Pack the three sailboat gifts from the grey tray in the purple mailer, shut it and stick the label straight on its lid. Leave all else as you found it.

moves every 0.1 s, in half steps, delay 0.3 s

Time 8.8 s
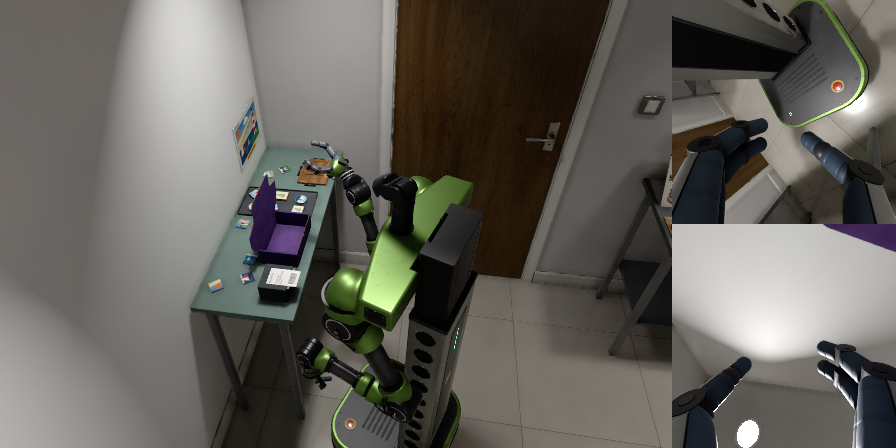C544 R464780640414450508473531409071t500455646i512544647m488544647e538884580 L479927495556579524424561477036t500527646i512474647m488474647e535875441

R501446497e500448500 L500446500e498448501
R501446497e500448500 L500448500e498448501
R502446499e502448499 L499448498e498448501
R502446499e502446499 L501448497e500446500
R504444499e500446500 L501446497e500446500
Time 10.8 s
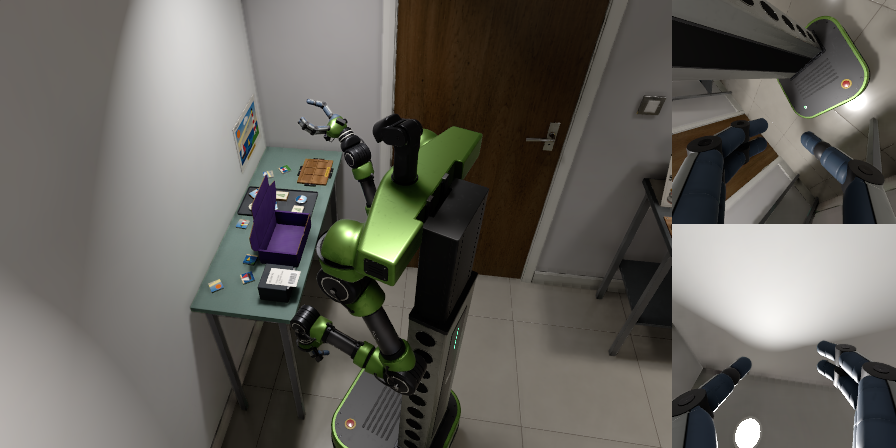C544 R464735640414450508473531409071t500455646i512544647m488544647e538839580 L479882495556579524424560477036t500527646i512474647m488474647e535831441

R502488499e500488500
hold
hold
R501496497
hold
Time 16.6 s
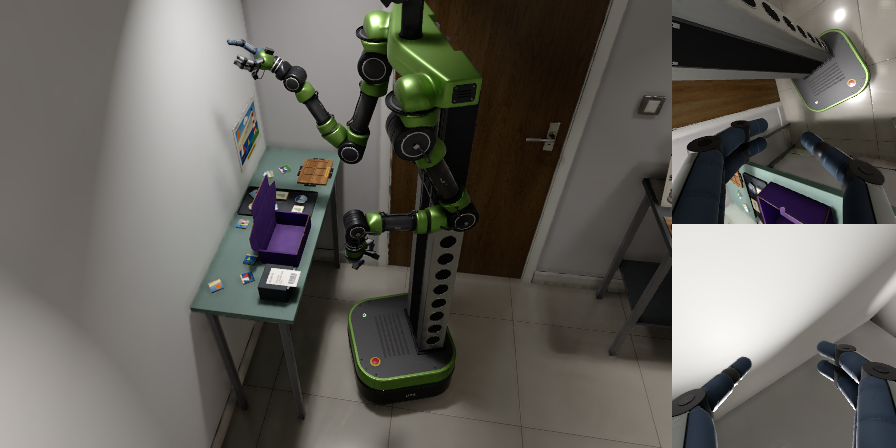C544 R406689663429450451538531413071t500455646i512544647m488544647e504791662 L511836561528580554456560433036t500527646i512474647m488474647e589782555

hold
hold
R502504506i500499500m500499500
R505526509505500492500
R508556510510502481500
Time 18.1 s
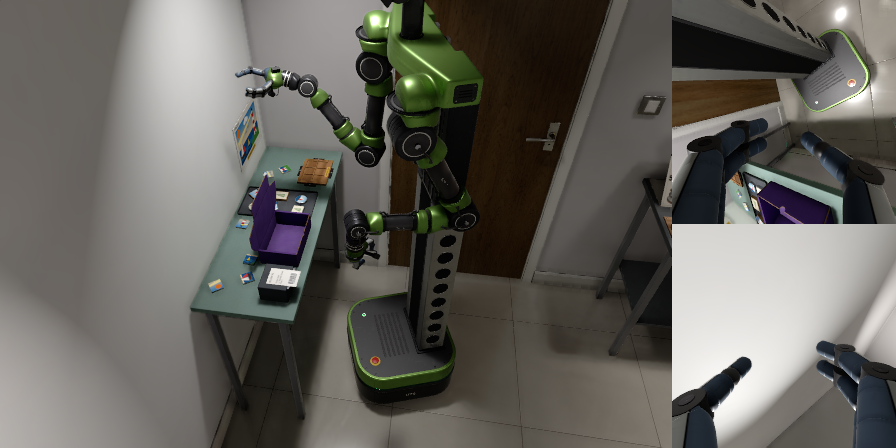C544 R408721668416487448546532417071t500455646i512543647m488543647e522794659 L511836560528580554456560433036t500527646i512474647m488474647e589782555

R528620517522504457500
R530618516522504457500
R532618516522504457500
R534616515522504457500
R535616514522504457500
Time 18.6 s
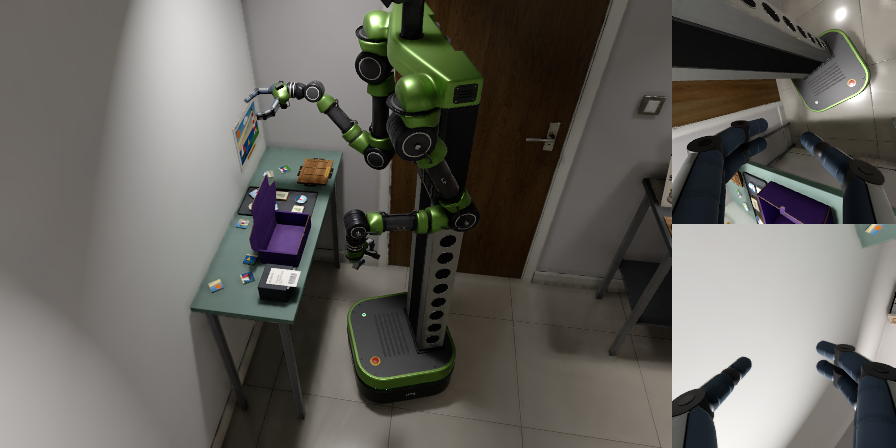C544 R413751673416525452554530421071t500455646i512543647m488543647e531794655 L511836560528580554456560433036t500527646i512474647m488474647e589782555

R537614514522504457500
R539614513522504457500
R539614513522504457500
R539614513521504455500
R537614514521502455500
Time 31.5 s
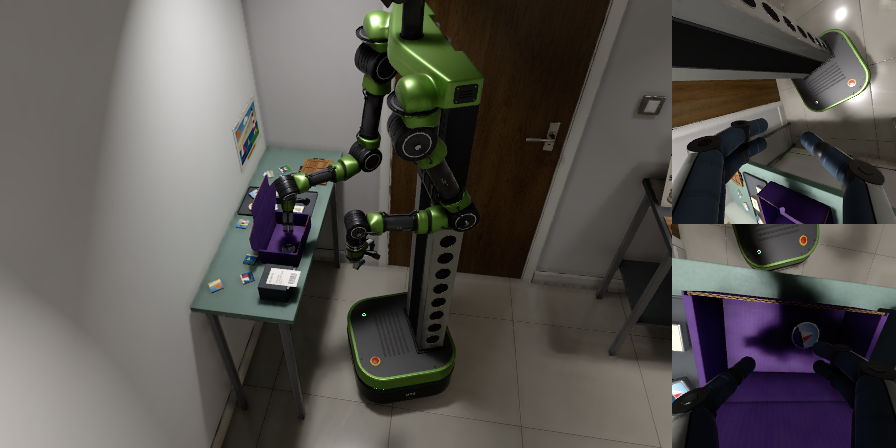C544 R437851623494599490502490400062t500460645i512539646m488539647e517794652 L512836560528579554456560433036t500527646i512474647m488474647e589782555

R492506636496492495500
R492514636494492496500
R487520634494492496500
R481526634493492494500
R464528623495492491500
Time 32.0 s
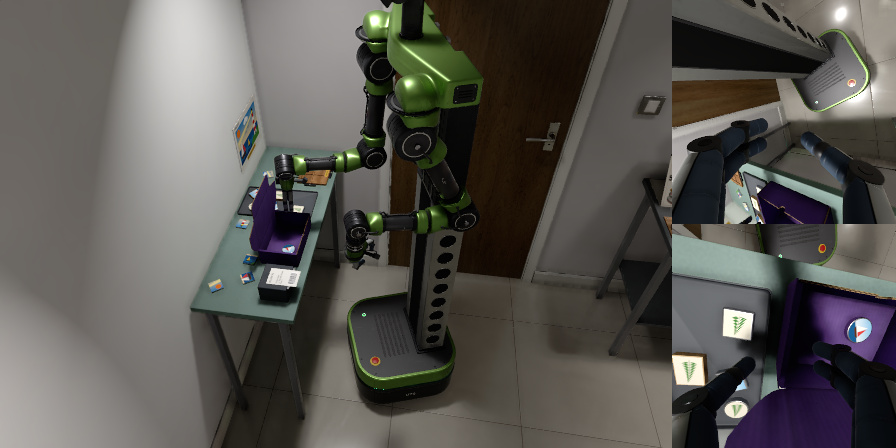C544 R435850651498599489507489401062t500460645i512539646m488539647e522794656 L511836560528580554456560433036t500527646i512474647m488474647e589782555

R438532607498494490500
R414534572505496485500
R394536530513500482500
R401530489518500485500
R430524458517500489500
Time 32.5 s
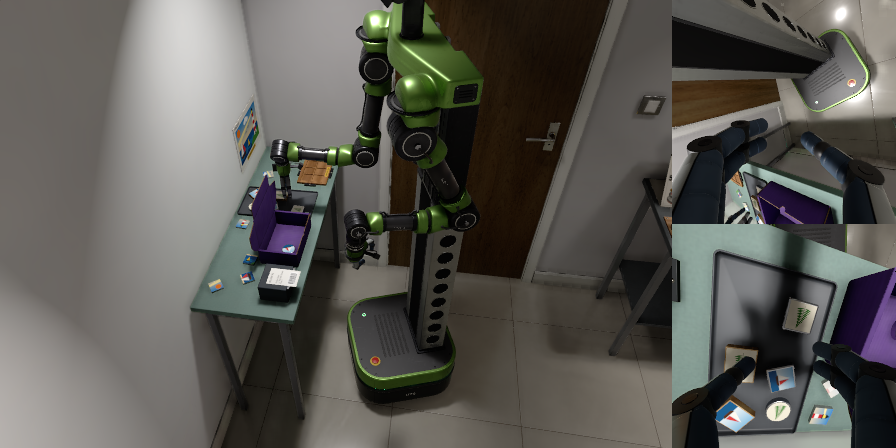C544 R430855678505599483512483402062t500460645i512539646m488539647e514794659 L512836560528580554456560433036t500527646i512474647m488474647e589782555

R464514452513498495500
R489506466508498499500
hold
hold
hold
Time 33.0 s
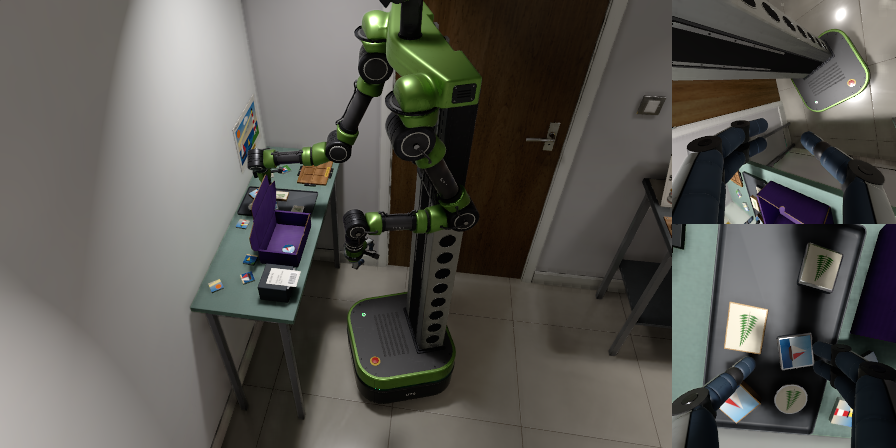C544 R412862678515599493511491401062t500460645i512539646m488539647e490787659 L511836560528580554456560433036t500527646i512474647m488474647e589782555

hold
hold
hold
hold
hold
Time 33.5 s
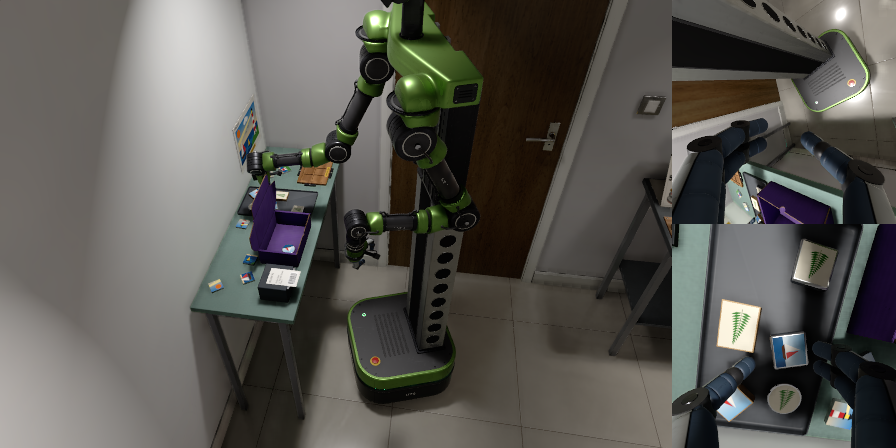C544 R412862676515599495512493401062t500460645i512539646m488539647e490787658 L511836560528580554456560433036t500527646i512474647m488474647e589782555

R502498499
hold
hold
R503518492t500498500i500502500m500502500
R505534485
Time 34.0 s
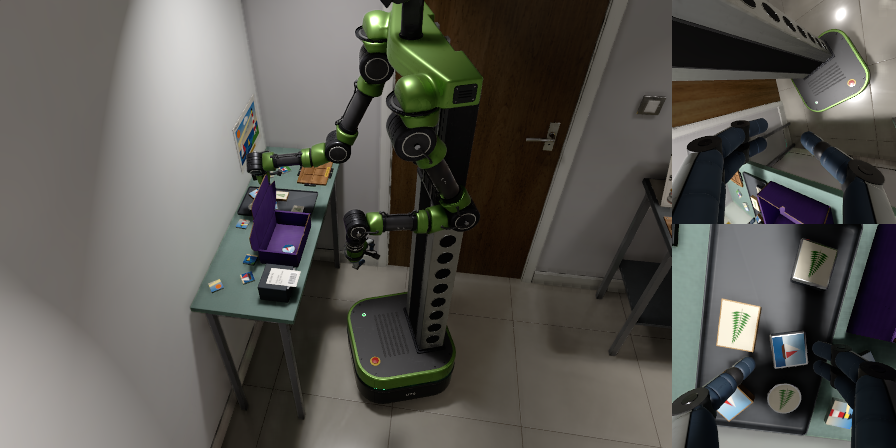C544 R412862676515599495512493401062t500460645i512539646m488539647e490787658 L511836560528580554456560433036t500527646i512474647m488474647e589782555

R505546485m500501500
R503542490
R503538497
R504532499
R502520499
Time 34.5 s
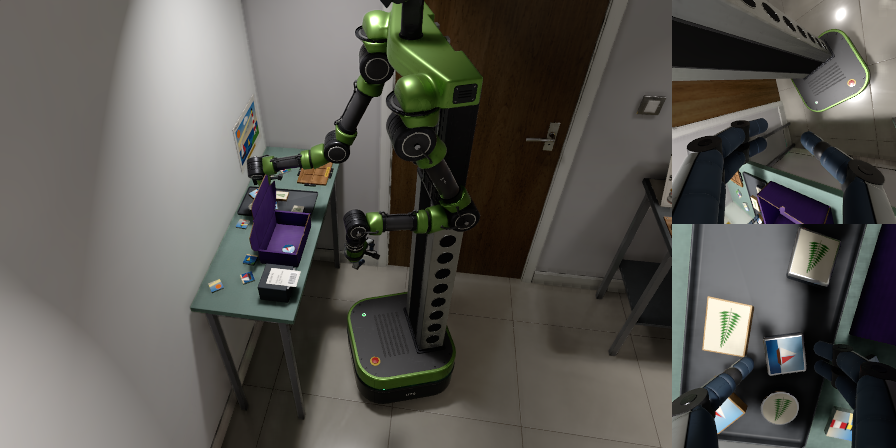C544 R412867674515599495512493401065t500458645i512540646m488541647e489787658 L511836560528580554456560433036t500527646i512474647m488474647e589782555

R502510499
hold
Rt500504500i500496500m500496500
Rt500505500i500495500m500495500
Ri500495500m500495500
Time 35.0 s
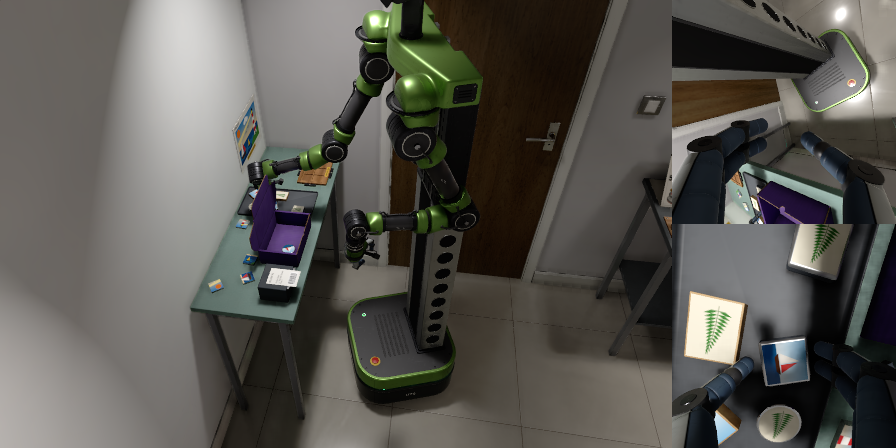C544 R412873674515599495512493401065t500458645i512541646m488541647e487786658 L511836560528580554456560433036t500527646i512474647m488474647e589782555

Rt500505500i500495500m500495500
Rt500505500i500495500m500495500
Rt500505500i500495500m500495500
Rt500505500i500495500m500495500
Rt500505500i500495500m500495500
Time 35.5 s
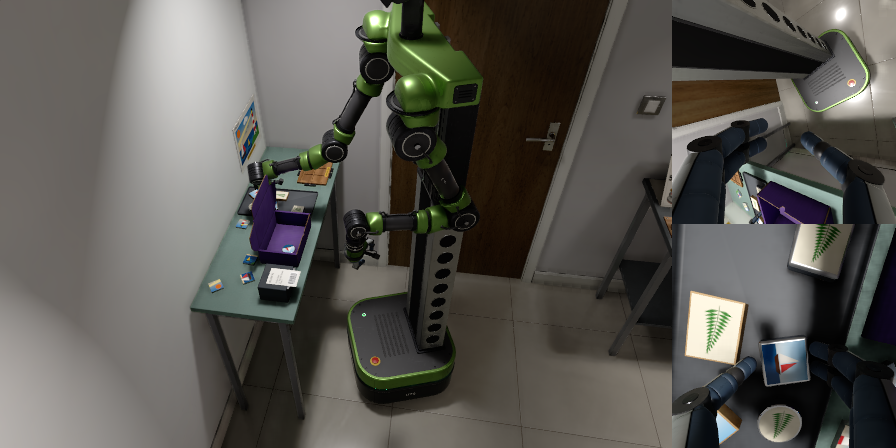C544 R412873674514599495512494401057t500461645i512536647m488536647e487786658 L511836560528580554456560433036t500527646i512474647m488474647e589782555

Rt500502500i500499500m500498500
Rt500508499i500495499m500494499
Rt500515497i500490498m500490497
Rt500517496i500489497m500488497
Rt500517496i500488497m500487497
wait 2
R500472506
R501446519497500499500
R513430540492500501500
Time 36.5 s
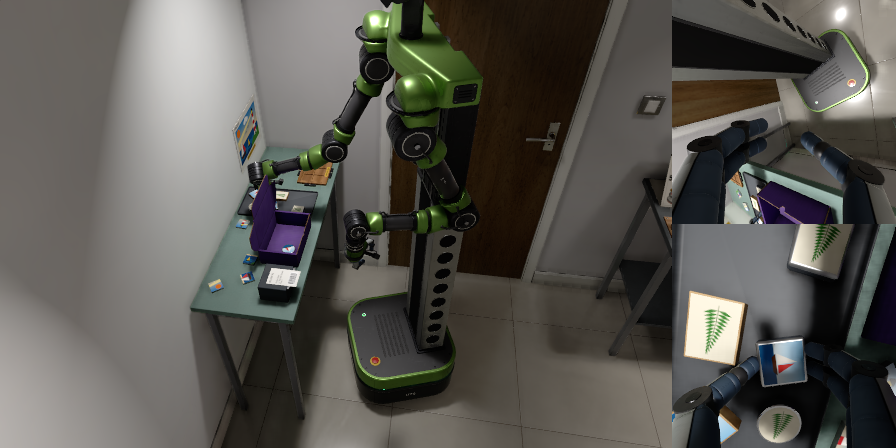C544 R412873674515599495512493401048t500466645i512530646m488531647e487786658 L511836560528580554456560433036t500527646i512474647m488474647e589782555

R536434555486498503500
R572444543484494508500
R598450516485490512500
R606454470492486514500
R596454431498484511500
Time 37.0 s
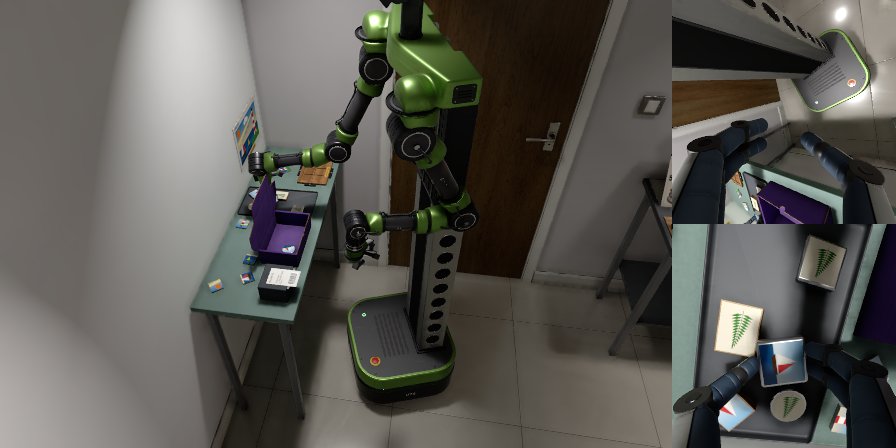C544 R413864679514599491512490401048t500466645i512530646m488531647e492788660 L511836560528579554456560433036t500527646i512474647m488474647e589782555

R570458398505486509500
R550464380508488505500
R534472371510488503500
R526478368510488498500
R520484368509488495500
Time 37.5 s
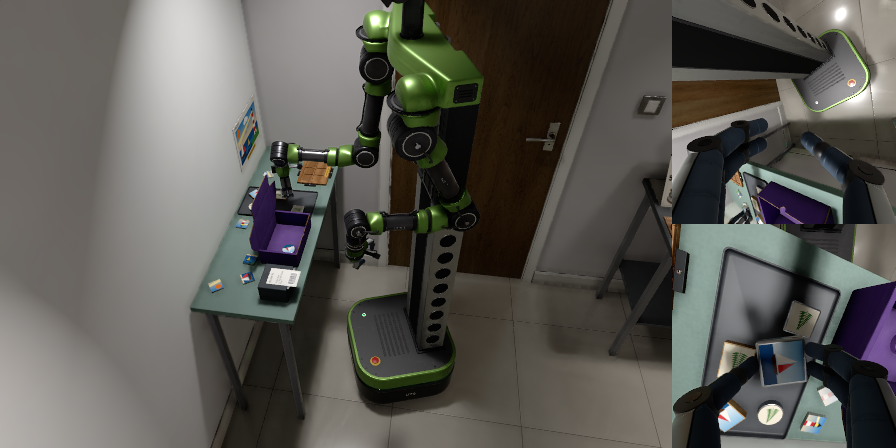C544 R431855675507599487521485403048t500466645i512530646m488531647e518794658 L512836561528580554456560433036t500527646i512474647m488474647e589782555

R517492367508488493500
R514508368505488490500
R510528376503490486500
R505556406501494487500
R502580439501496491500
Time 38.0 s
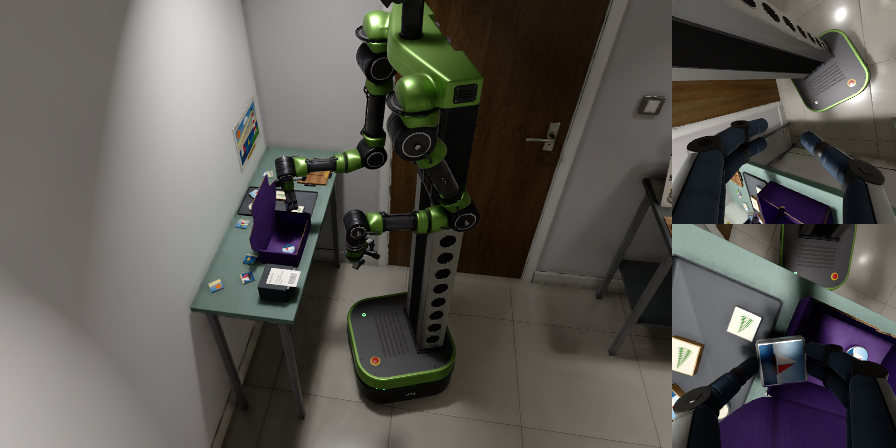C544 R438849646508600496530493405048t500466645i512530646m488531647e522794656 L511836560528580554456560433036t500527646i512474647m488474647e589782555

R502592471
R503590490
R502574499
R503556501
R503532501
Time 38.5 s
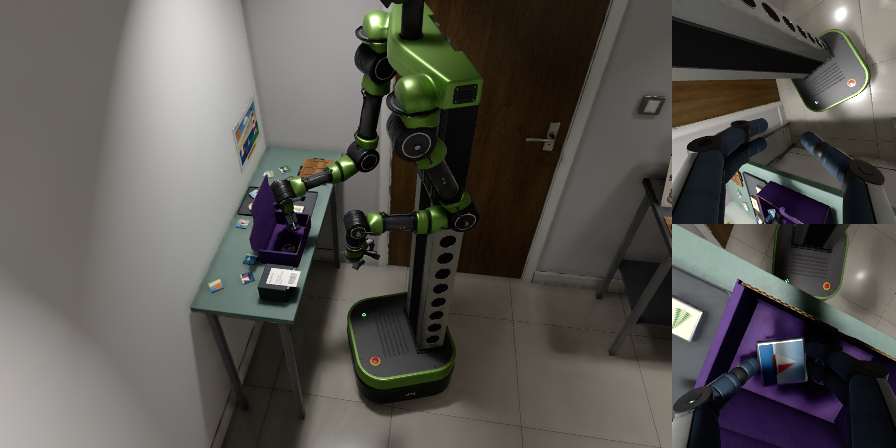C544 R440861627516599499535493406048t500466645i512530646m488531647e513793651 L511836560528580554456560433036t500527646i512474647m488474647e589782555

hold
hold
hold
hold
Rt500508499i500494499m500493499
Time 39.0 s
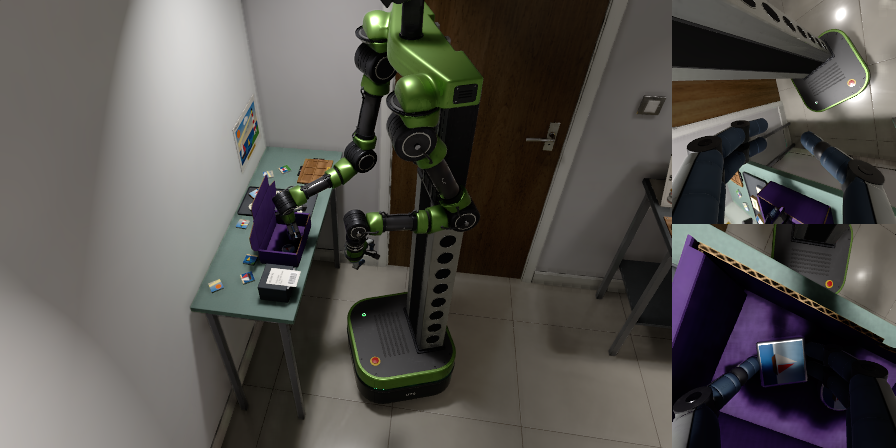C544 R440873627516599498535493407048t500466645i512530646m488531647e511793649 L511836560528580554456560433036t500527646i512474647m488474647e589782555

Rt500501500i500499500m500499500
Rt500498500i500501500m500501500
Rt500497500i500503500m500503500
Rt500497500i500504500m500504500
Rt500497500i500504500m500504500
Rt500499500i500504500m500505500
Ri500503500
R500482500m500502500
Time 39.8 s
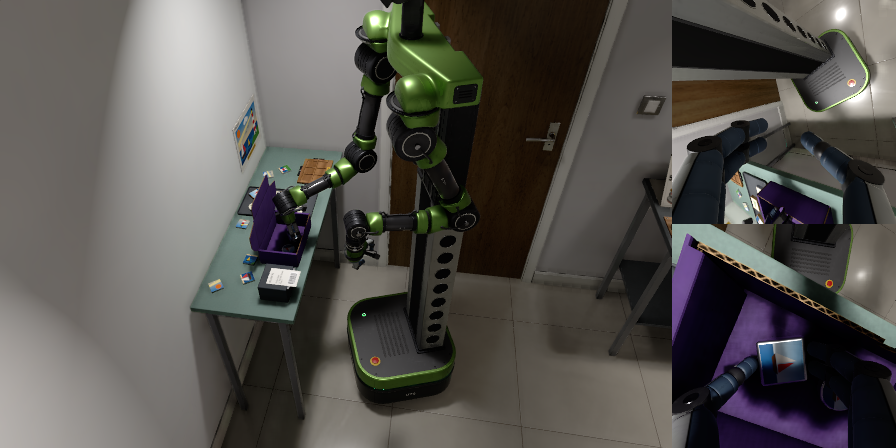C544 R440873627515599498535493407055t500462645i512534647m488534647e511793650 L511836560528580554456560433036t500527646i512474647m488474647e589782555

R500454500
R500418506t500498501i500503500m500502500
R501390515501498502500
R500388539500496506500t500498500
R496402572499492513500
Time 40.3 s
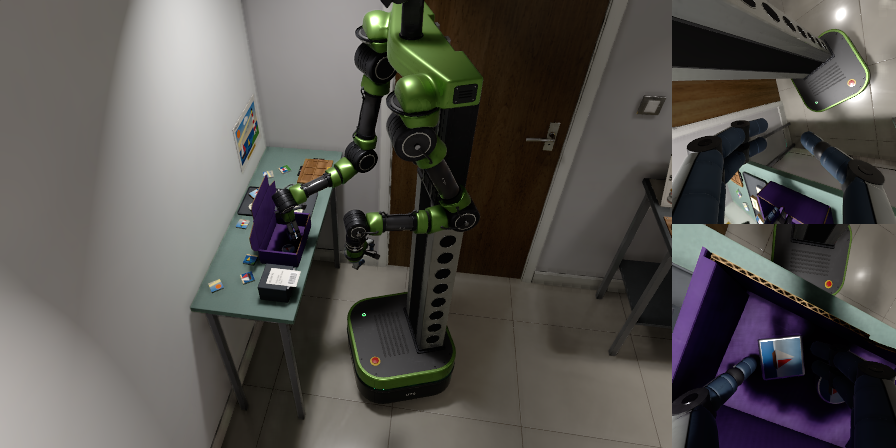C544 R440870627515599498535493407059t500461645i512537646m488538647e512793650 L511836560528580554456560433036t500527646i512474647m488474647e589782555

R491432606496490519500
R487460629495488521500
R485484639497484520500
R481500640497482520500
R471514637498482516500
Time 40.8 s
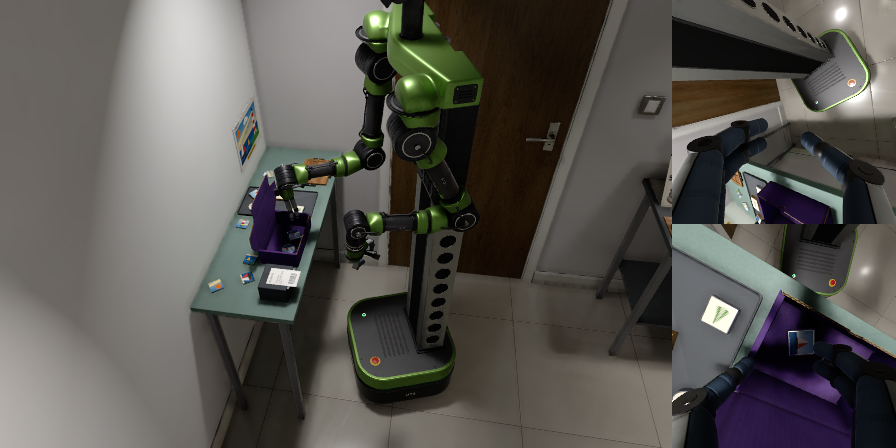C544 R438849639508600497540494408063t500459645i512540646m488539647e520794655 L511836560528579554456560433036t500527646i512474647m488474647e589782555

R458522630497480514500
R440530622497480510500
R423534613498478507500
R409536603500480504500
R402536596499480503500
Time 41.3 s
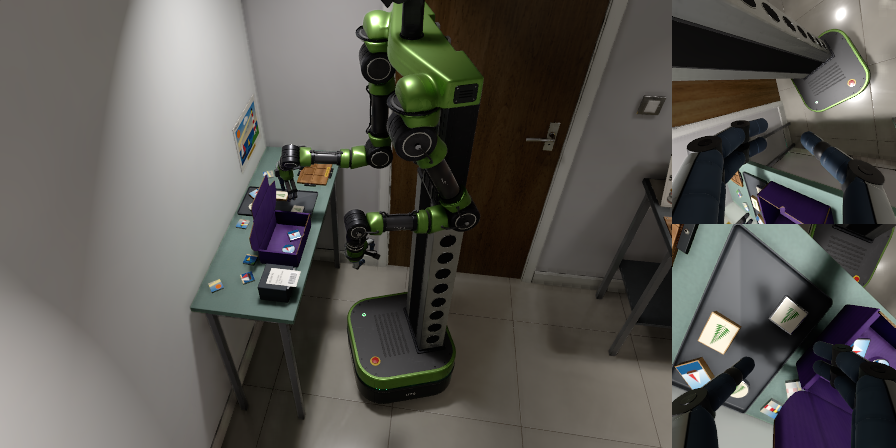C544 R433849665497600494550496414064t500459645i512540646m488539647e529794657 L512836560528580554456560433036t500527646i512474647m488474647e589782555

R394536586499482503500
R388534575500482504500
R393528562500484504500
R410522550500488504500
R438514534499492503500
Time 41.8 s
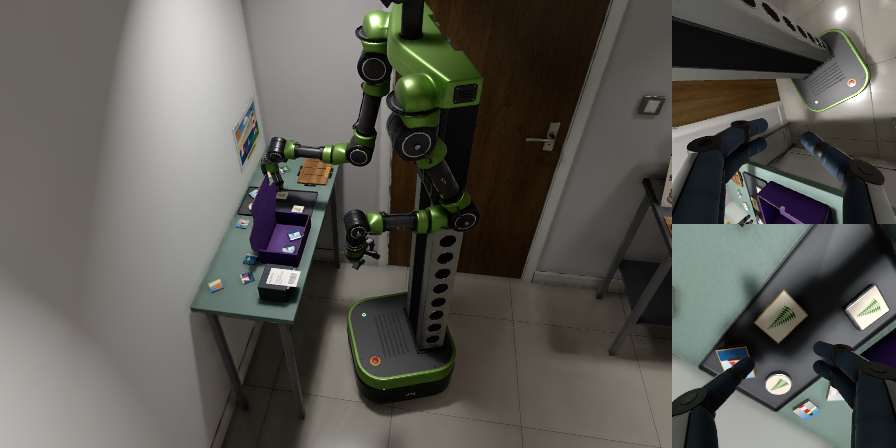C544 R412858688496600491564496423064t500459645i512540646m488539647e512793660 L511836560528580554456560433036t500527646i512474647m488474647e589782555

R468508517
R490502506501498502500
hold
hold
hold
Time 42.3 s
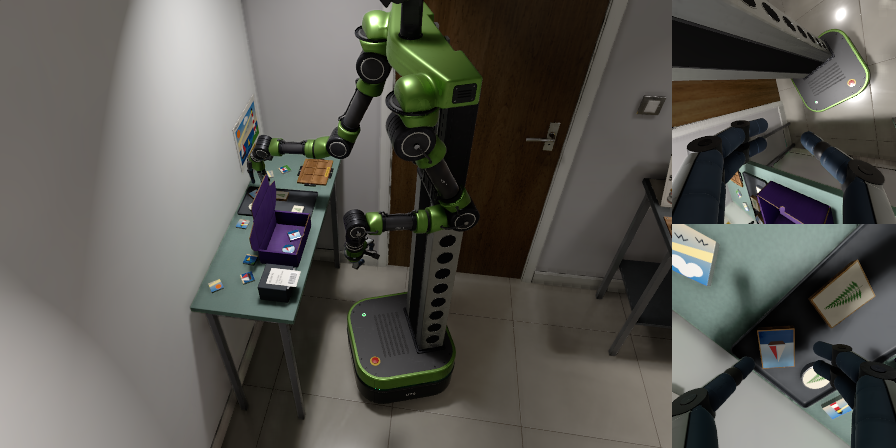C544 R396862697495599490569496428064t500459645i512540646m488539647e493788667 L511836561528580554456560433036t500527646i512474647m488474647e589782555

R492516501
R482536503
R482548503
R487546501
R496540500
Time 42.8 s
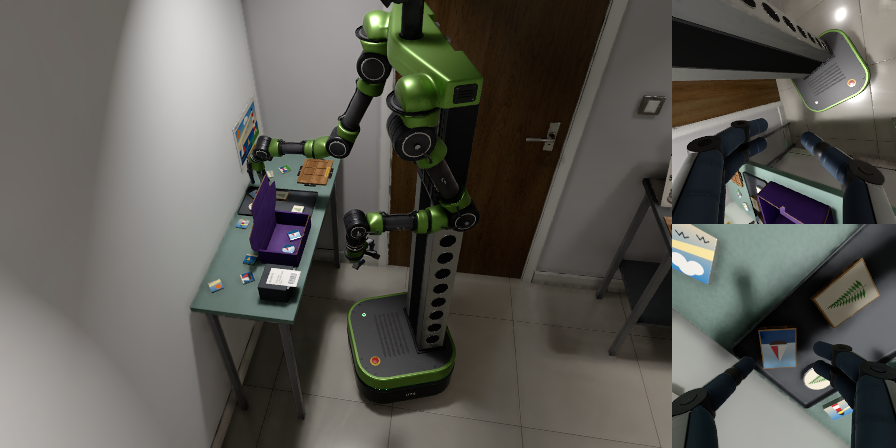C544 R395863697494599491569497428064t500459645i512540646m488539647e492788667 L511836560528580554456560433036t500527646i512474647m488474647e589782555

R500532500
R504522499
hold
hold
Rt500504500i500496500m500496500
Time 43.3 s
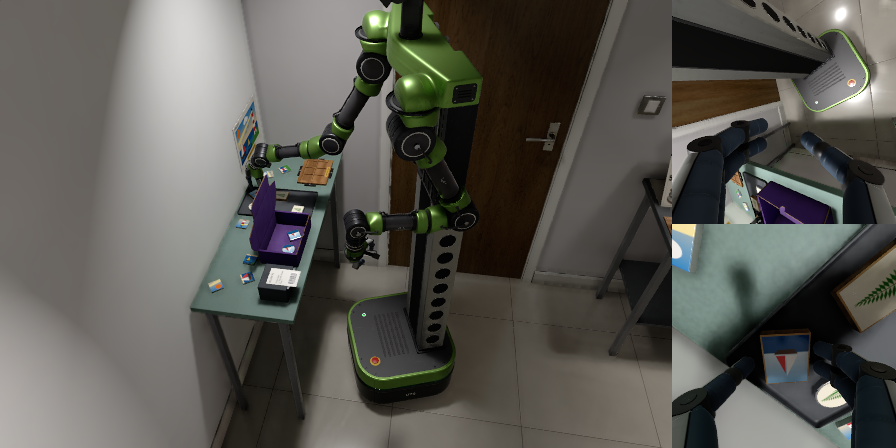C544 R393873697495599490569497428064t500459645i512540646m488539647e486785668 L511836561528580554456560433036t500527646i512474647m488474647e589782555

Rt500505500i500495500m500495500
Ri500495500m500495500
Rt500505500i500495500m500495500
Rt500505500i500495500m500495500
Ri500495500m500495500
Rt500505500i500495500m500495500
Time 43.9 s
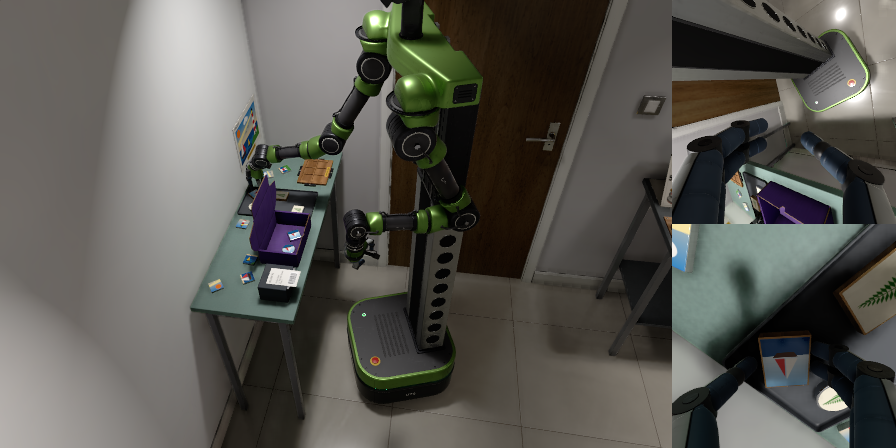C544 R393873698494599491569497428056t500462645i512536647m488535647e486784669 L511836560528580554456560433036t500527646i512474647m488474647e589782555

Rt500501500i500499500m500499500
Rt500506499i500496499m500495499
Rt500512497i500492498m500491497
Rt500517496i500488497m500488497
Rt500516497
Ri500488498m500488498
hold
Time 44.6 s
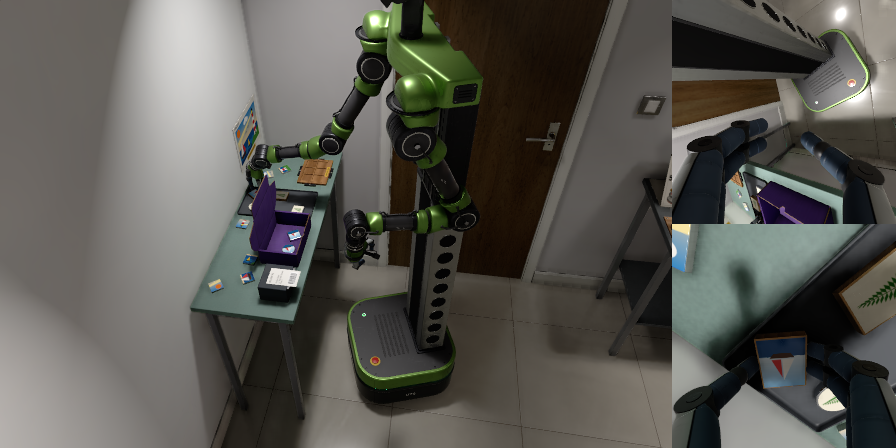C544 R393873697494599491569497428048t500466645i512531646m488530647e486785668 L511836560528580554456560433036t500527646i512474647m488474647e589782555

hold
R509470496
R522444491500504500500
R553434475500512500500
R587442458500524500500
R611456443500530500500
R620460433501534502500
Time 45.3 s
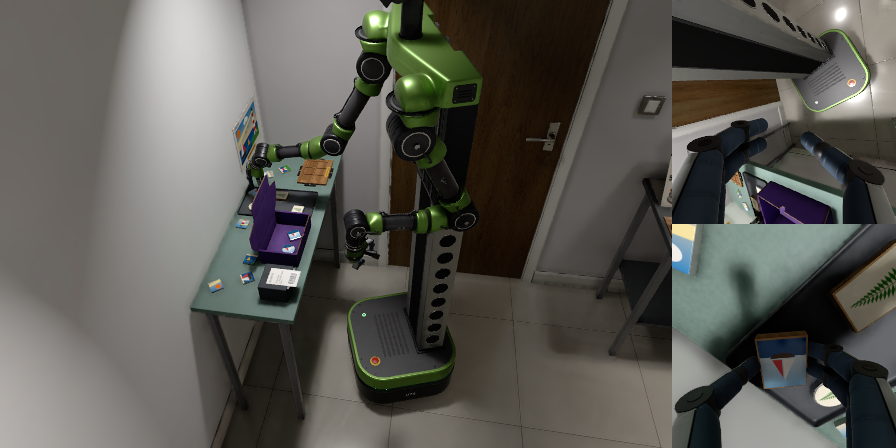C544 R394870697494599491569497428046t500467645i512531647m488531647e489786668 L511836561528580554456560433036t500527646i512474647m488474647e589782555

R618464427501536502500
R614464422499536503500
R606464414498538501500
R598464404498538501500
R581464392498538501500
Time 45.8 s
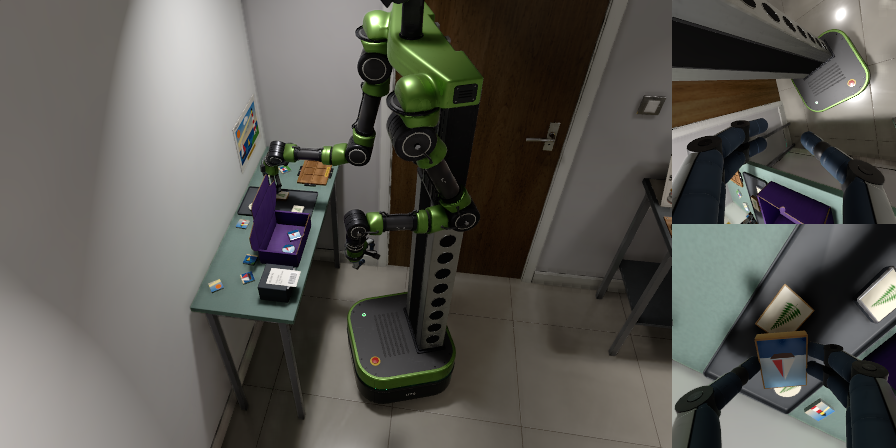C544 R415860686491599493553498415046t500467645i512531647m488531647e513793660 L511836560528580554456560433036t500527646i512474647m488474647e589782555

R564468381499538503500
R540472371499538503500
R521478365499538503500
R498484361498538501500
R483492361497538499500
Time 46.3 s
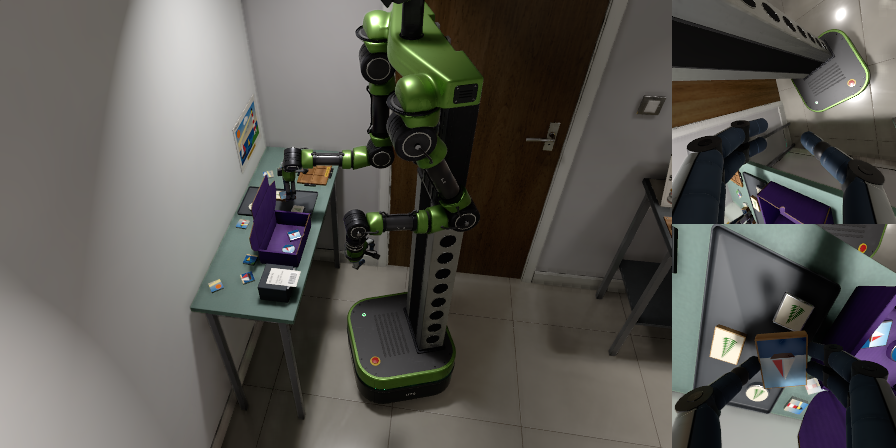C544 R434852666488599495528498404046t500467645i512531647m488531647e531794658 L511836560528580554456560433036t500527646i512474647m488474647e589782555

R464500362497538499500
R452510369497536499500
R446530386499530498500
R449554411499524498500
R458578446499516498500
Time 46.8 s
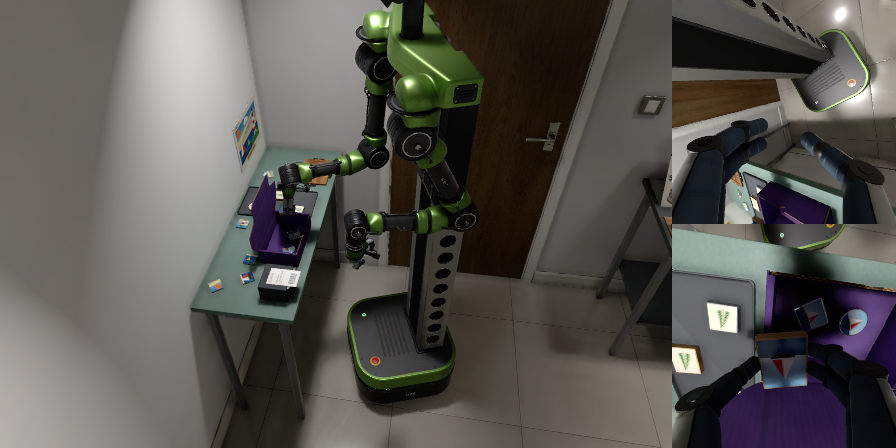C544 R434849638485599498501498400046t500467645i512531647m488531647e521794655 L511836560528580554456560433036t500527646i512474647m488474647e589782555

R469590475
R483580496
R494562502
R499546503
R501538502
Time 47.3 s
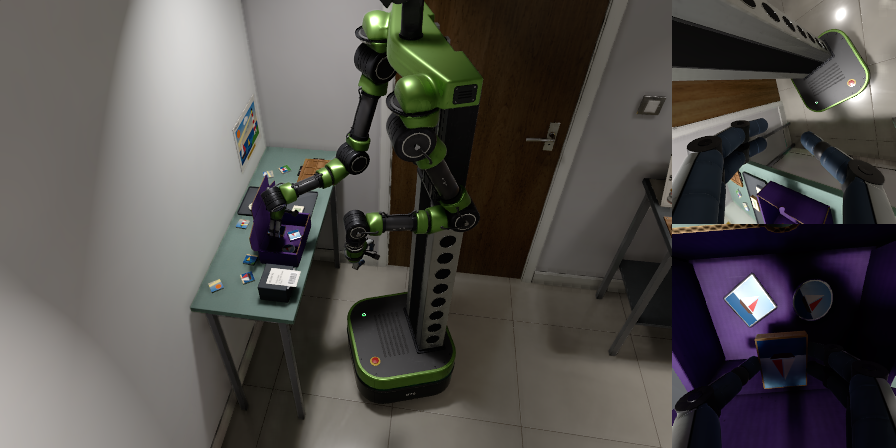C544 R424862620487599500484498401046t500467645i512531647m488531647e503790644 L511836560528580554456560433036t500527646i512474647m488474647e589782555

R503526501
R502512499
hold
hold
hold
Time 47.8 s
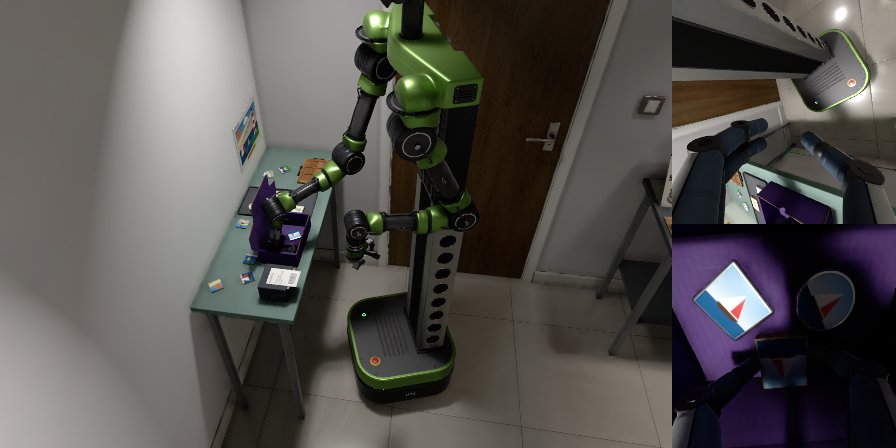C544 R423873620487599500484498401046t500467645i512531647m488531647e499789642 L511836560528580554456560433036t500527646i512474647m488474647e589782555

Rt500511498i500490498m500490498 L475490507500504504500
R501494502t500504499i500497499m500497499 L446478514498508507500
R501470502t500499500i500501500m500501500 L412466521496512512500
R501440502t500498500i500502500m500502500 L392460524495514515500
R505406502498498501500t500497500i500503500m500503500 L380456527496514517500
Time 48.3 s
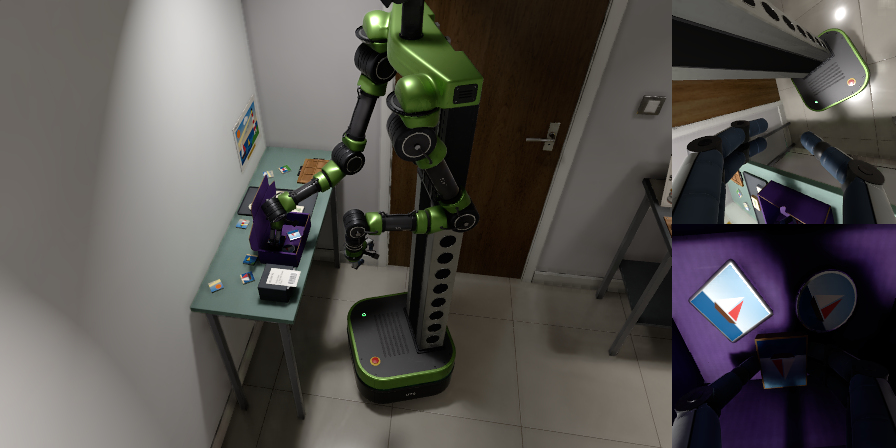C544 R423873620486599500484498401047t500467645i512531647m488531647e499789642 L511835560528580554456560434036t500527646i512474647m488474647e588783555

R516388507499494503500t500502500i500498500m500498499 L377454530496516517500
R541384518498484507500t500509499i500493499m500492499 L377452532496516517500
R567396530497474510500t500515498i500488498m500488498 L377452532494516517500
R589410541494466513500t500501500i500498500m500498500 L377452530494516517500
R591420548492460514500t500500501i500500501m500500501 L377452530494516517500
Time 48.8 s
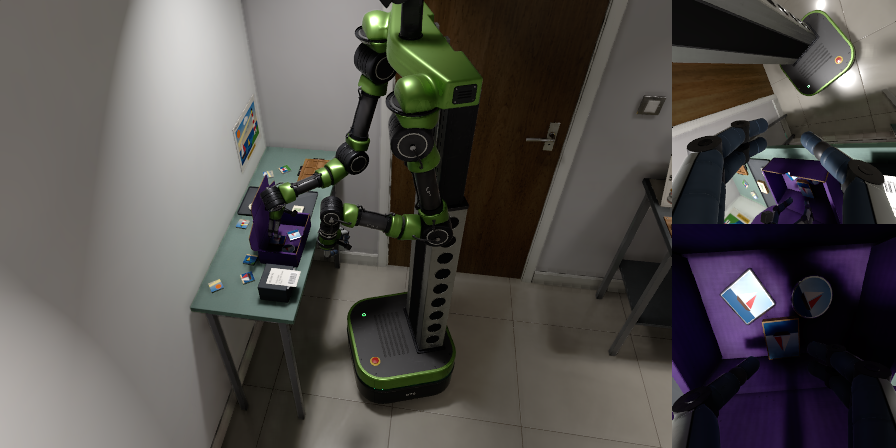C544 R423860620486599499485497401052t500465645i512533647m488533647e503791645 L488828565525584549444553437036t500527646i512474647m488474647e569791548

R576424554492456514500t500504500i500496500m500496500 L377452530496516517500
R552426557494454511500t500501500i500499500m500499500 L376452528496516517500
R520428563494454507500t500507499i500494499m500494499 L376454528496516517500
R493430565493454503500t500498501i500501501m500502501 L373456527494516517500
R468430568492454501500 L374462529495516519500
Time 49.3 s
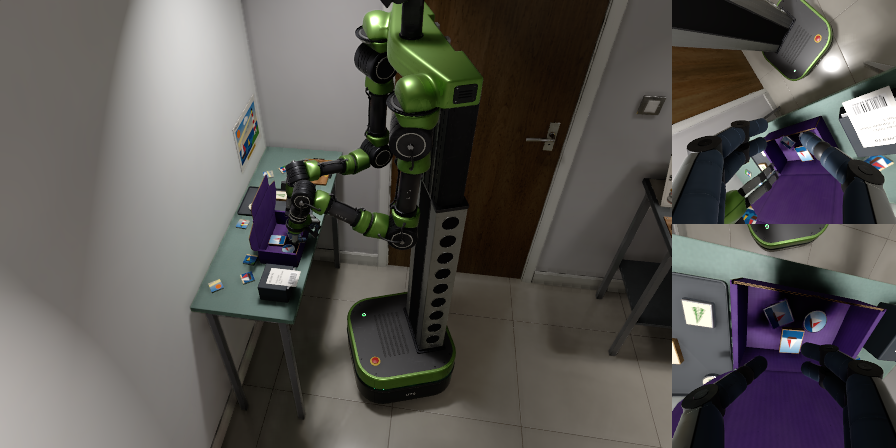C544 R439839629478597489512492401033t500475645i512525646m488524646e527794658 L459817572519589542429542443036t500527646i512474647m488474647e542794548

R452430570493454498500t500496501i500503501 L374466529495516519500
R439432570493454498500m500502500 L373476532496518519500
R434438573494456496500 L373488532496518517500
R431450571494456496500 L383518530496520517500
R434466568494456496500 L397544529495520515500
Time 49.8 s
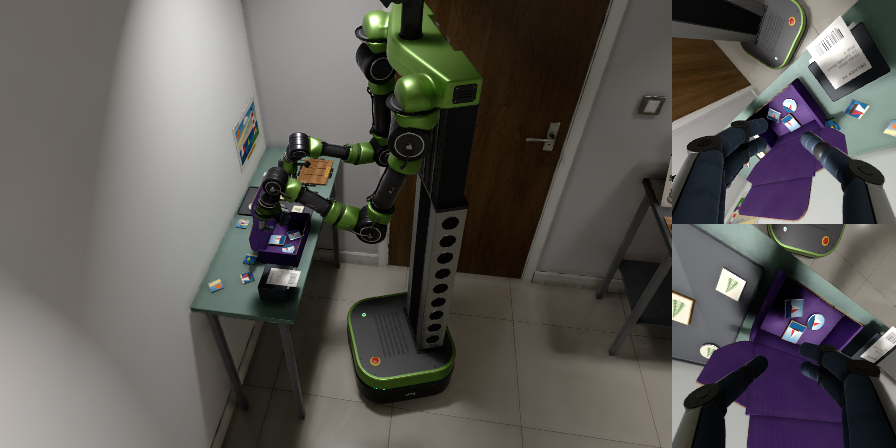C544 R435824643483596477544486411035t500474645i512525647m488525647e534794659 L432809577513592536418531451036t500527646i512474647m488474647e517791553

R449492556494462496500 L423560523498516511500
R463512544495470498500 L446558516498512507500
R481518524 L473540508
hold
R501502502
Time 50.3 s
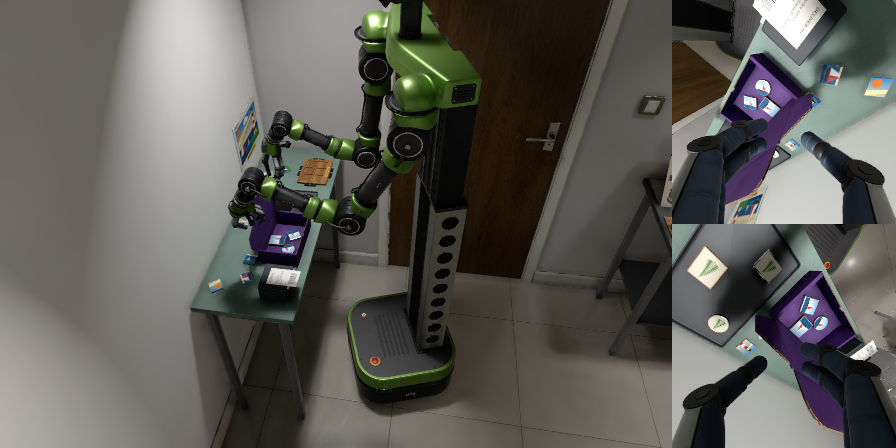C544 R421817657495595468569480430036t500473645i512526647m488526647e518794658 L408815583509594532410522462036t500527646i512474647m488474647e501784556

L504500499501500502500
R504500499500500500500
hold
R500512494t500508500i500491500m500491500 L501510504t500491500i500509500m500509500
R498532484t500502500i500498500m500498500 L506532515t500497499i500503499m500503499
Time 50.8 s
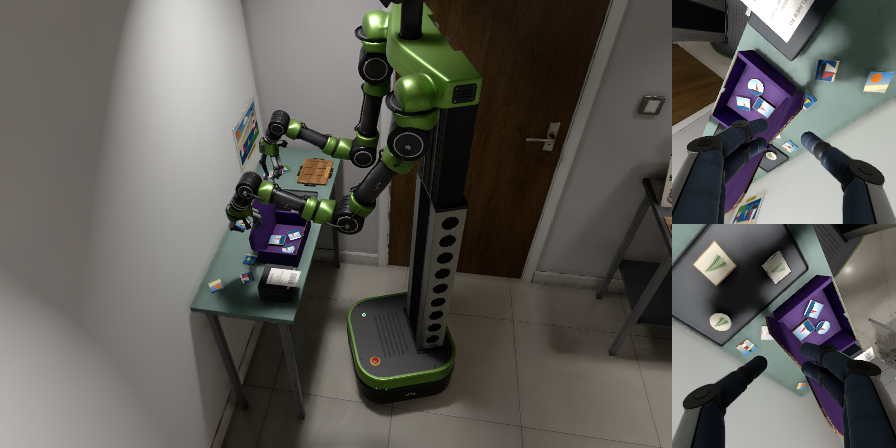C544 R420819659497594467572479434036t500473645i512526647m488526647e515794658 L406819584509594532409521464036t500527646i512474647m488474647e500783557

R496548474t500509498i500492498m500493498 L507548523501500502500t500490497i500508498m500508498
R497552471501500502500t500505500i500494500m500495500 L510552526t500495500i500505500m500505500
R498540477i500495500 L508542521t500497501i500504501m500504501
R501524487t500503501i500496501m500502501 Lt500498501i500503501m500503501
Rt500504499i500497499m500497499 Lt500495498i500505498m500505498
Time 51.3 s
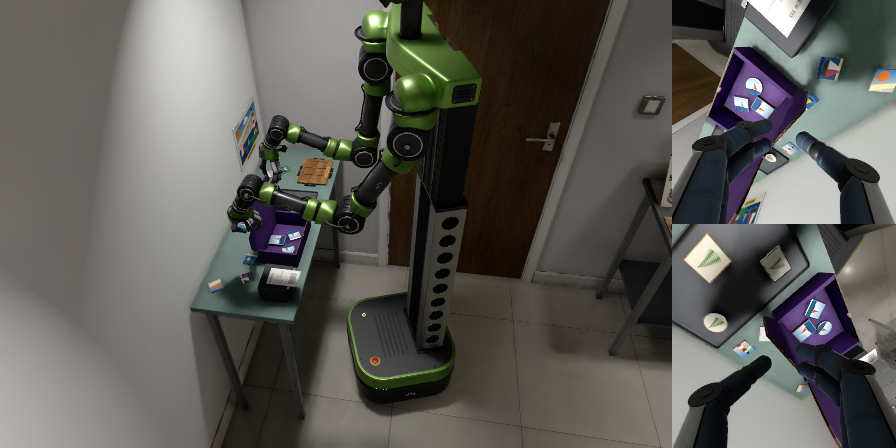C544 R419825656497594467572479434024t500479645i512520646m488520646e516794658 L406824587508594532409520464022t500520644i512481646m488481646e501784557

Rt500513495i500489496m500489496 Lt500486495i500511496m500511496
Rt500514494i500489496m500487496 Lt500496500i500505500m500502500
Rt500516493i500487495m500485495 L502498499t500504502m500498501
Rm500486495 Li500500502
Rt500513494i500493497m500484494 Li500503501
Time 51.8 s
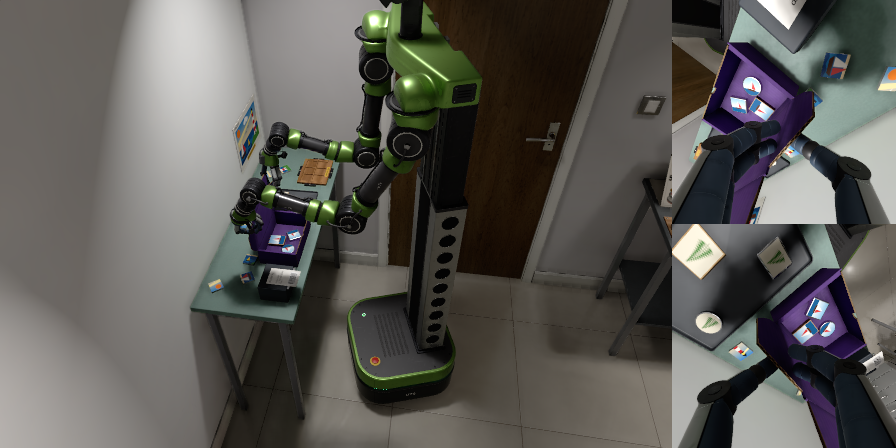C544 R419829654496594467572480434011t500487644i512513646m488516646e518794658 L407829589508594532409520464009t500513644i512488645m488486646e502784558

R502496499500500500500m500484494 Li500504500
Rm500484494 Li500505500
Ri500494498 Lt500496499i500502499m500503499
Rm500484494 Lt500487495i500507496m500509497
Lt500480491i500512493m500515494
